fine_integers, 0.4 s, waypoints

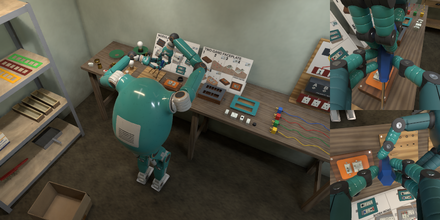R 444 126 1075, -15 33 -93, 7 94 32, 16, tips 0 -18 145, 12 15 146, -12 16 147. L 437 146 1045, 38 -86 -34, -92 -40 0, 20, tips 0 19 145, 12 -18 146, -12 -18 146. Base. Camera -867 -653 2171, 59 34 -73, 50 -87 0
44351,12581,107524,-614,-29410,-4945,1588,0,-1765,14515,1151,1497,14645,-1152,1569,14651,43729,14556,104474,18068,-11814,12694,1961,0,1879,14493,1152,-1793,14598,-1152,-1791,14567,0,0,0

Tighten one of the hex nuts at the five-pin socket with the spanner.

44344,12521,107543,-613,-29412,-4950,105,0,-924,14199,1151,989,14446,-1152,789,14368,43717,14508,104494,18071,-11820,12695,508,0,-124,13642,1151,-165,13951,-1151,-284,13967,647,1274,3
